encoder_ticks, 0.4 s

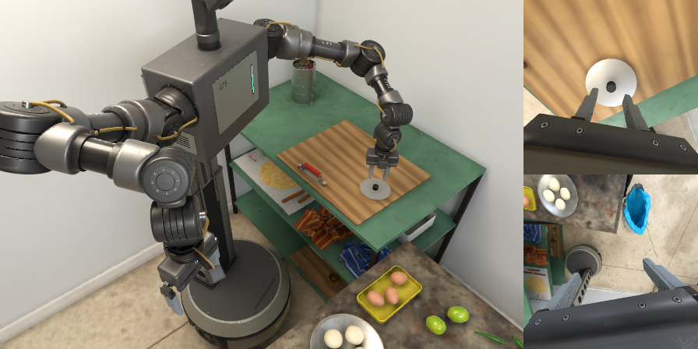R joints -10 123 9 117 -71 27 128, 373 -517 464, 0 0 -100, 0 -100 0, 110. L joints 69 42 -100 83 -64 -12 61, 505 355 87, 0 0 -100, 93 38 0, 44. Torso joints 925. Base. Camera 722 -780 1163, -40 60 -70, 85 52 -4
1929,3453,2156,3382,1239,2360,3503,110,2832,2531,911,2991,1320,1909,2745,44,925,0,0,2048

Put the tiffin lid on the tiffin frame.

1927,3452,2156,3380,1239,2360,3501,110,2831,2523,912,2981,1322,1908,2743,44,925,0,0,2048
